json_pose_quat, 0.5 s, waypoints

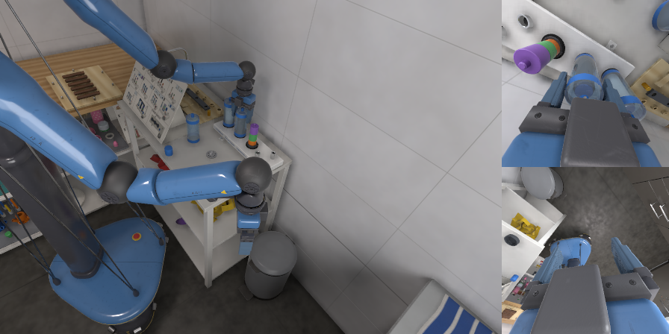R 591 -300 266, 0 0 -100, 0 -100 0, 94. L 606 372 135, 0 0 -100, -82 57 0, 67. Base. Camera 523 -698 931, 10 69 -72, 99 -4 11
{"right": {"position": [0.591, -0.300, 0.266], "rotation": [0.000, 1.000, 0.000, 0.000], "gripper": 0.094}, "left": {"position": [0.606, 0.372, 0.135], "rotation": [0.001, 0.465, -0.885, 0.000], "gripper": 0.067}, "base": [0.000, 0.000, 0.000]}

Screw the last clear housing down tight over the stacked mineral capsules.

{"left": {"position": [0.605, 0.372, 0.195], "rotation": [0.000, 0.472, -0.882, 0.000]}}
